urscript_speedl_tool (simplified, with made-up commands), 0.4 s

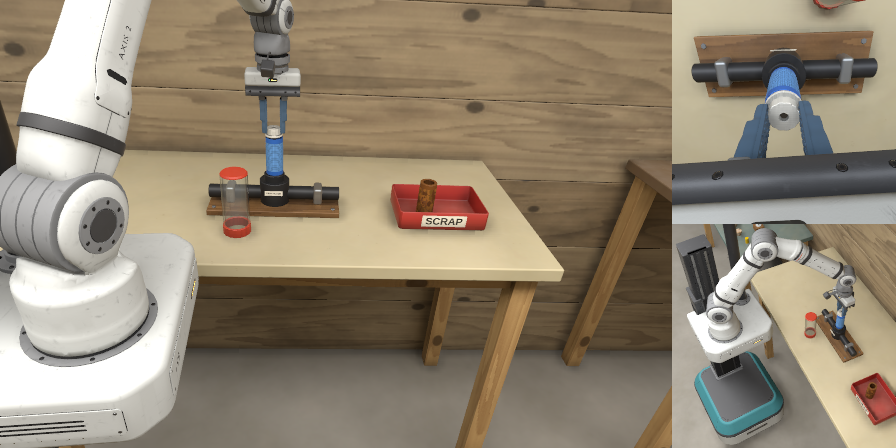R -117 358 990, 0 100 0, -99 0 -10, 27. Base. Camera 552, 3 52 86, 100 -5 0

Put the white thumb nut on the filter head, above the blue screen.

speedl(in_tool([0.000, 0.000, 0.000, 0.00, -0.01, 2.16]), a=5)
rq_move(255)
set_base([0.000, 0.000, 0.000])
